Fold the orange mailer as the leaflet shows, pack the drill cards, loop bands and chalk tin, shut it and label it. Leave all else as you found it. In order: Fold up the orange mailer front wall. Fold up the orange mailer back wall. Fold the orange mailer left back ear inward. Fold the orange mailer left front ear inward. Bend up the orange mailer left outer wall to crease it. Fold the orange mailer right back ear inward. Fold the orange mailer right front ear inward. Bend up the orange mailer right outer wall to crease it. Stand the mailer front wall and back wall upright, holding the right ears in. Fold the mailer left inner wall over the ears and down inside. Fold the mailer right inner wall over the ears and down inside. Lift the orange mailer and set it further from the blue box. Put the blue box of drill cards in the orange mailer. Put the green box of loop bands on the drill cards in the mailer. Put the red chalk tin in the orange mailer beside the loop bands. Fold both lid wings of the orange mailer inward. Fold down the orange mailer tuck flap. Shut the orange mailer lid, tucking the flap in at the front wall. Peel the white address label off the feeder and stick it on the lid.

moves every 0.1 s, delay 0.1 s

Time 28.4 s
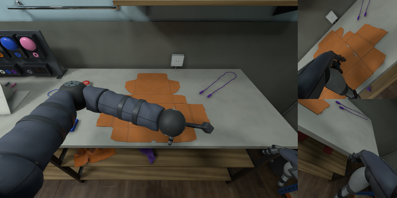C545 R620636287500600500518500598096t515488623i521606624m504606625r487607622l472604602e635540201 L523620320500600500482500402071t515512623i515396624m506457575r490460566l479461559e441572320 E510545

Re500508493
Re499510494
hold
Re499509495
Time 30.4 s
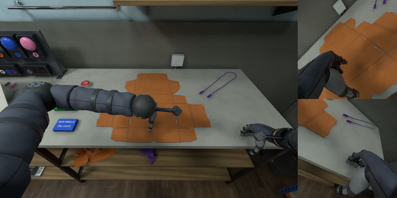C545 R603630312500600494513506599068t515506624i521588626m504589625r488589622l473591609e638557219 L501622334500600496487496401056t515503624i515407627m506457575r490460566l479461559e418569317 E510545

R468495545497497500500t500509500i500496500m500496500r500496500l500497500e490504557 L460503527498498500500e467493485
R468495545497497500500t501525496i500487499m500491499 L460503526498497500500t500495501m500500499
R469495545497497500500t500503500i500498500m500499500 L460503526498497501500t500481501i500511501m500500497r500500498l500500498
R469495545498497501500t500491500m500500501 L460502526498497501500t500501500i500496498m500499500r499500500l500500501
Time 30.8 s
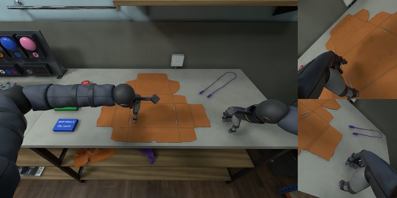C545 R589628331500599489509511599041t515524623i521578625m504582625r488585622l473586609e634560244 L484623346500600493491493401053t515500625i515407627m506457574r490460566l479461559e403566310 E510545

R469496545498498501500m500502500 L460502526498497500500m500500501r500500501l500500501
R469496545497498500500 L461503526498497500500r500500501
R468496545497497500500e467498546 L461503526498497500500
R469496544497497500500 L461502526498498500500i500495498
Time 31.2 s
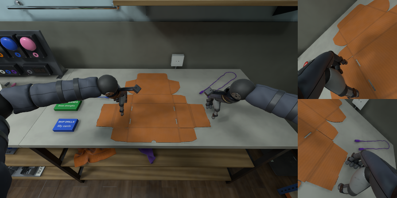C545 R578626349499599485506515599058t515511624i521583626m504584625r488585622l473586609e623562266 L469624356500599490495490401055t515502625i515408627m506456574r490460566l478461560e393565303 E510545

R471496543498498500500 L462502525499498500500i500494498e489493491
R473496538498498500500 L467502522499498500500t500483501i500508501m500500498r500500498l500500499
R478497531498498500500 L474501517499498500500t501466499i501527501m500500497r500500497l501500497
R488498518 L485500510t502455494i502540496m500500497r500500497
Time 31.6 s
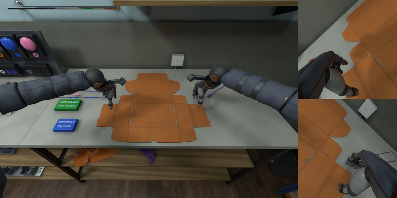C545 R563625368500598479501521598059t515510624i521583626m504584625r488585622l473586609e606561284 L451625368500599487498487401042t515493626i516415628m506456573r490460565l478461559e388563299 E510545

L495500503t499517499i499479497m500500502r500500502l500500501
Lt499511502i498486499r500500502
R502500499 Lt499509500i499493497r500500502
Lt500502498i500501497
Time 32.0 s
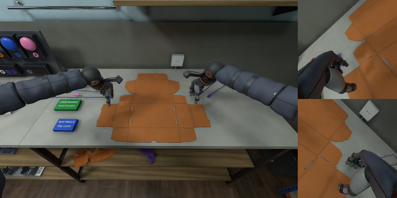C545 R562624371500598479501521598059t515510624i521583626m504584625r488585622l473586609e601562288 L449625369500599487499487401032t515485626i515419628m506457574r490460566l478461559e387563299 E510545

Lt500513499i500488498
Lt500520500i500481500
Lt500515500
hold
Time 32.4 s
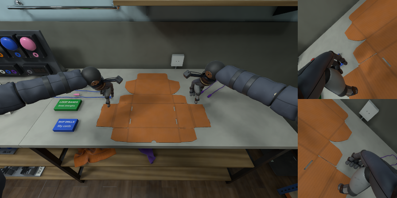C545 R562624371500598479501521598059t515510624i521583626m504584625r488585622l473586609e601562288 L449626369500599487499487401051t515498625i515407626m506456574r490460566l478461559e387563299 E510545

R499507499 L501507499
R496523498 L502523497
R495531497 L503531495499500501500
R497525497 L504525496
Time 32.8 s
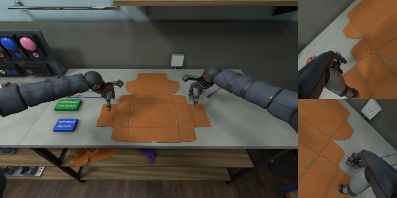C545 R561629371500598479501521598059t515510624i521583626m504584625r488585622l473586609e601564288 L449630369500599487499487401058t515503625i515404626m506456574r490460566l478461559e388565299 E510545

R498514497 L503513497
R499505498 L501507497
L500507498499500500500i501499500
L500506500i502501500
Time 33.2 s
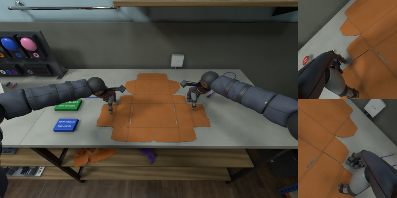C545 R560635371500598480501520598059t515510624i521584625m504584625r488585622l473586609e600568288 L450636368500599488499488401058t515503625i514403625m506456574r490460566l478461559e389567300 E510545

hold
R498503498 L502505498i503501500
R495501493i501500500 L506503493
R495499487e507494497 L510501487
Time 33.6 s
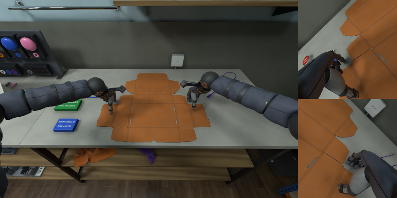C545 R559635370500598480501520598059t515510624i520584625m504584625r488585622l473586609e600568288 L451636368500599488500488401059t515503625i514402625m506456574r490460566l478461559e389568299 E510545

R501499480 L510501480i503503501
R506499476 L509501475i502504501
R508499474 L509501472i501505501
R508495480 L506496478e496495497
